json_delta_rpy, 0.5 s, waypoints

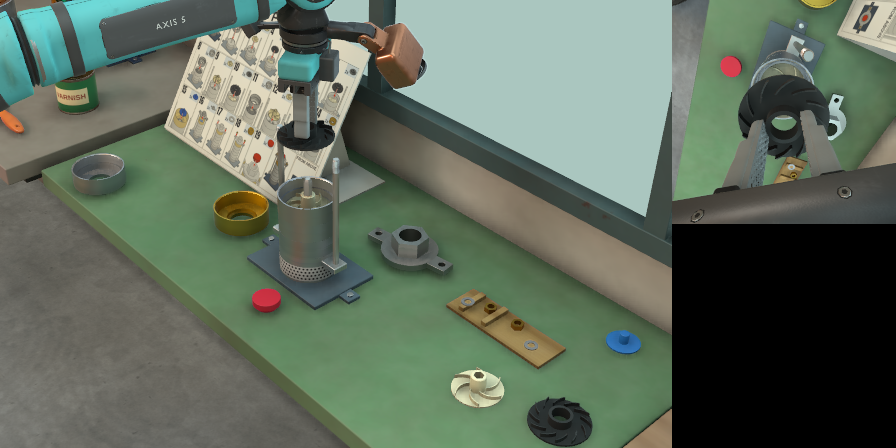R 830 -171 1061, -1 0 -100, 78 62 0, 31. Camera 85 -1229 1779, 50 66 -57, 80 -60 0

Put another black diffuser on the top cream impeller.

{"arm": {"position": {"x": -0.8, "y": -6.2, "z": -58.6}, "rotation": {"roll": -0.2, "pitch": 0.0, "yaw": 0.5}, "grip": 0.22}}
